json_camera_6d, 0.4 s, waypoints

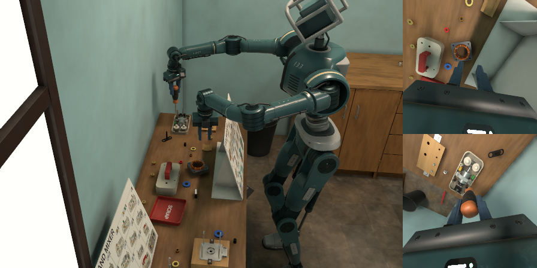R -136 -220 2208, -1 81 58, -75 38 -54, 31. L 14 14 1913, -2 82 58, 100 -3 8, 30. Base. Camera 1275, 2 -82 -56
{"right": {"position": [-0.136, -0.220, 2.208], "rotation": [0.661, 0.446, -0.603, -0.750, 0.378, -0.543], "gripper": 0.031}, "left": {"position": [0.014, 0.014, 1.913], "rotation": [-0.089, -0.574, 0.814, 0.996, -0.035, 0.084], "gripper": 0.030}, "base": [0.000, 0.000, 0.000]}

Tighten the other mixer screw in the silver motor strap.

{"right": {"position": [-0.134, -0.216, 2.211], "rotation": [-0.229, 0.562, -0.795, -0.973, -0.144, 0.179], "gripper": 0.000}, "left": {"position": [0.014, 0.014, 1.914], "rotation": [-0.089, -0.574, 0.814, 0.996, -0.035, 0.084], "gripper": 0.030}, "base": [0.000, 0.000, 0.000]}
